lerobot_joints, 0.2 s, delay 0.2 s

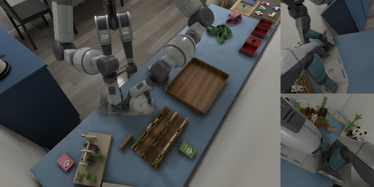R joints 33 19 -34 110 8 -94 49, 616 -75 829, -15 7 -99, 97 -20 -17, 13, tips 22 41 153, 30 74 154, 6 74 154. L joints 60 39 -67 99 72 -49 -46, 642 35 821, 24 -2 -97, -3 100 -2, 115, tips 23 10 152, 30 -122 155, 6 -130 154. Torso joints 534. Base. Camera 1099 -62 1631, -54 13 -83, 23 97 0
{"right_j1.pos": 33.4, "right_j2.pos": 19.2, "right_j3.pos": -33.8, "right_j4.pos": 109.5, "right_j5.pos": 8.0, "right_j6.pos": -93.9, "right_j7.pos": 48.8, "right_grip.pos": 11, "right_thumb_x.pos": 21.6, "right_thumb_y.pos": 40.8, "right_thumb_z.pos": 152.9, "right_index_x.pos": 30.1, "right_index_y.pos": 73.9, "right_index_z.pos": 154.3, "right_middle_x.pos": 5.9, "right_middle_y.pos": 74.4, "right_middle_z.pos": 153.8, "left_j1.pos": 60.0, "left_j2.pos": 39.4, "left_j3.pos": -67.5, "left_j4.pos": 98.5, "left_j5.pos": 71.5, "left_j6.pos": -48.8, "left_j7.pos": -45.9, "left_grip.pos": 97, "left_thumb_x.pos": 23.4, "left_thumb_y.pos": 9.7, "left_thumb_z.pos": 151.6, "left_index_x.pos": 29.6, "left_index_y.pos": -121.6, "left_index_z.pos": 155.3, "left_middle_x.pos": 5.7, "left_middle_y.pos": -130.4, "left_middle_z.pos": 154.4, "t1.pos": 534.1, "forward.pos": 0.0, "left.pos": 0.0, "turn_left.pos": 0.0}

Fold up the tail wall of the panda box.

{"right_j1.pos": 33.5, "right_j2.pos": 19.1, "right_j3.pos": -33.8, "right_j4.pos": 109.0, "right_j5.pos": 8.2, "right_j6.pos": -93.6, "right_j7.pos": 48.7, "right_grip.pos": 15, "right_thumb_x.pos": 21.4, "right_thumb_y.pos": 40.1, "right_thumb_z.pos": 153.0, "right_index_x.pos": 30.5, "right_index_y.pos": 77.5, "right_index_z.pos": 155.3, "right_middle_x.pos": 5.8, "right_middle_y.pos": 80.5, "right_middle_z.pos": 156.8, "left_j1.pos": 59.9, "left_j2.pos": 39.1, "left_j3.pos": -67.7, "left_j4.pos": 97.9, "left_j5.pos": 71.4, "left_j6.pos": -48.6, "left_j7.pos": -46.3, "left_grip.pos": 95, "left_thumb_x.pos": 24.7, "left_thumb_y.pos": 8.8, "left_thumb_z.pos": 151.2, "left_index_x.pos": 30.6, "left_index_y.pos": -117.6, "left_index_z.pos": 156.3, "left_middle_x.pos": 5.7, "left_middle_y.pos": -130.6, "left_middle_z.pos": 154.4, "t1.pos": 533.1, "forward.pos": 0.0, "left.pos": 0.0, "turn_left.pos": 0.0}
